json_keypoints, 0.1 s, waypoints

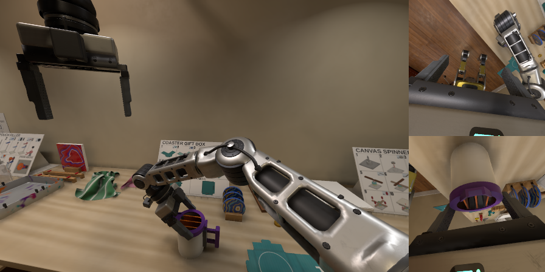R 482 -158 109, -28 -57 -77, 90 -44 0, 97. L 444 42 474, 0 0 -100, 0 -100 0, 110. Base. Camera 123 -40 490, 88 -42 -24, -43 -90 0
{"right": {"points": [515.5, -89.7, 201.5, 429.5, -132.3, 108.9, 534.0, -184.0, 109.0]}, "left": {"points": [444.0, 41.7, 594.4, 444.2, -23.5, 474.5, 444.2, 106.5, 474.3]}, "base": [0.0, 0.0, 0.000]}

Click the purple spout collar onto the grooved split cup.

{"right": {"points": [517.0, -89.5, 208.0, 436.8, -134.6, 115.7, 528.3, -179.8, 114.6]}, "left": {"points": [445.2, 41.1, 594.3, 445.3, -24.0, 474.4, 445.3, 106.0, 474.2]}}
